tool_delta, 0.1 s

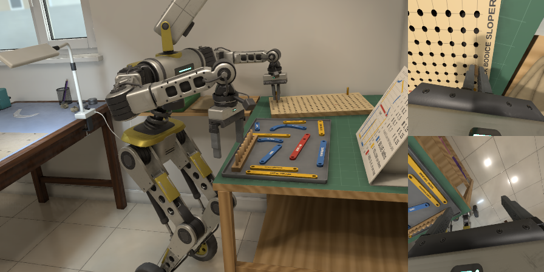R 35 401 1004, 0 100 0, -57 0 -82, 110. L 320 513 1879, 4 100 -1, -95 5 31, 9. Base. Camera 564, -3 34 94, 100 9 0

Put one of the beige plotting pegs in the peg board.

R499501500500500500500 L500529501495500500491 B500500500
